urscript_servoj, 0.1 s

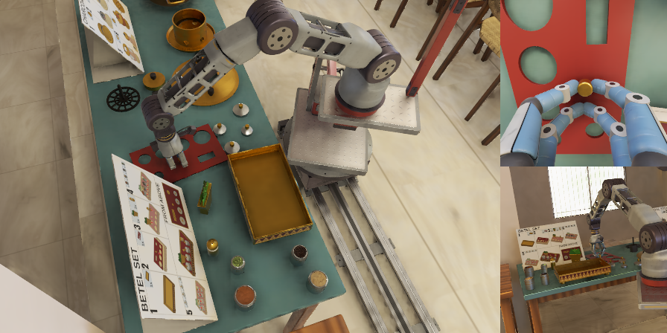R joints 58 55 73 -1 57 -95, 642 -573 24, -6 6 -100, 79 61 -1, 13, tips 18 -12 145, 18 17 145, -18 4 146, -18 -5 146. Torso joints 380. Base. Camera 1305 -248 1105, -53 -6 -84, -17 99 3
servoj([1.0165, 0.9541, 1.2752, -0.0200, 0.9929, -1.6583])
rq_move(230)
set_thumb([0.018, -0.012, 0.145])
set_index([0.018, 0.017, 0.145])
set_middle([-0.018, 0.004, 0.146])
set_ring([-0.018, -0.005, 0.146])
set_torso([0.380])
set_base([0.000, 0.000, 0.0000])

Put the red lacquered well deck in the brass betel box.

servoj([1.0187, 0.9270, 1.2668, -0.0207, 1.0285, -1.6606])
rq_move(255)
set_thumb([0.018, 0.016, 0.128])
set_index([0.018, -0.024, 0.120])
set_middle([-0.018, -0.037, 0.113])
set_ring([-0.018, 0.035, 0.114])
set_base([0.000, 0.000, -0.0001])
